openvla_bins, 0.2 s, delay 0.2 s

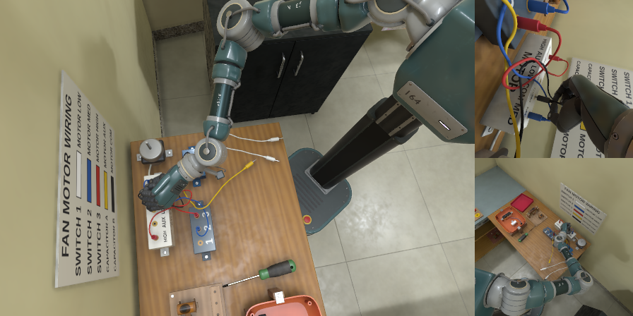R -249 93 761, -89 3 45, -17 90 -39, 0, tips 18 39 104, 19 54 106, 6 43 72, -10 40 64, -21 39 58. Base. Camera 865, 6 -33 -94

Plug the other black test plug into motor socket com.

128 129 129 128 128 128 0 127 124 131 127 132 131 128 128 127 128 128 128 128 128 128 128 128 128
